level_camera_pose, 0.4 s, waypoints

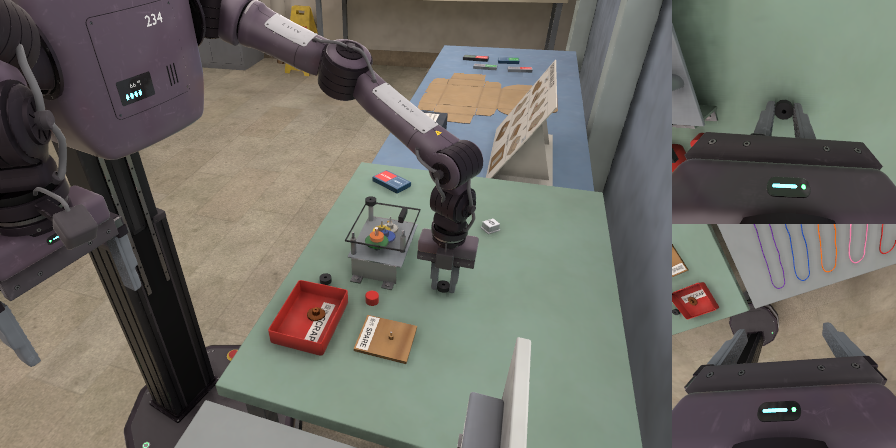R -281 351 358, 0 100 0, -53 0 -85, 110. L 192 695 753, 0 100 0, 94 0 -34, 26. Base. Camera 711, -3 58 82, 100 5 0
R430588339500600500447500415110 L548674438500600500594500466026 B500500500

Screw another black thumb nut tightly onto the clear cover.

L545660440500600500599500513000
